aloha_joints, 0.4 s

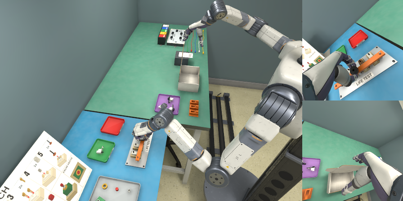R joints 93 35 -68 99 -117 95 -122, 599 -126 374, 0 0 -100, 100 0 0, 96, tips 15 -12 123, 21 106 124, 4 106 125, -13 107 122, -28 104 102. L joints 8 21 12 111 9 -87 19, 515 407 66, 0 -1 -100, -90 -44 0, 21, tips 14 -29 123, 24 -65 125, 7 -65 124, -10 -41 61, -21 -40 55. Torso joints 719. Camera 81 846 886, 48 -56 -67, -76 -66 0
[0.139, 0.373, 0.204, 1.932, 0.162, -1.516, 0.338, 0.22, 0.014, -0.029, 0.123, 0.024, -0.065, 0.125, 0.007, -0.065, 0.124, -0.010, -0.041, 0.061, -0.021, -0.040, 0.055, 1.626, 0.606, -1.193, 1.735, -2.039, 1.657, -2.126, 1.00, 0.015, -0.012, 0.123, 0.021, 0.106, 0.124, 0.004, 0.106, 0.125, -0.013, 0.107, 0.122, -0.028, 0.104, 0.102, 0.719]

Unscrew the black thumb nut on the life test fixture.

[0.345, 0.135, 0.133, 1.770, -0.532, -1.839, 0.989, 0.04, 0.020, -0.062, 0.109, 0.021, -0.049, 0.119, 0.005, -0.052, 0.119, -0.010, -0.041, 0.057, -0.021, -0.041, 0.052, 1.627, 0.602, -1.194, 1.727, -2.039, 1.656, -2.129, 1.00, 0.015, -0.012, 0.123, 0.021, 0.106, 0.124, 0.004, 0.106, 0.125, -0.013, 0.107, 0.122, -0.028, 0.104, 0.102, 0.719]
